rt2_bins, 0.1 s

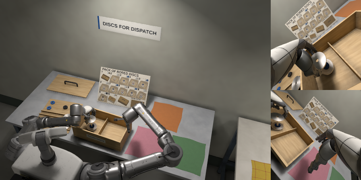R 576 -211 232, 0 0 -100, 95 30 0, 104, tips 9 -10 133, 25 112 135, 6 113 135, -11 113 131. L 613 99 120, 3 0 -100, -100 8 -4, 68, tips 12 -8 134, 26 -93 136, 7 -93 135, -11 -47 60. Base. Camera -433 -581 1539, 70 23 -68, 33 -95 2

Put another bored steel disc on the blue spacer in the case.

0 128 128 128 128 128 128 0 128 128 128 128 128 128 128 128 128 128 128 128 128 128 127 128 128 128 124 128 128 128 128 128 128 129 128 129 128 128 128 128 128 128
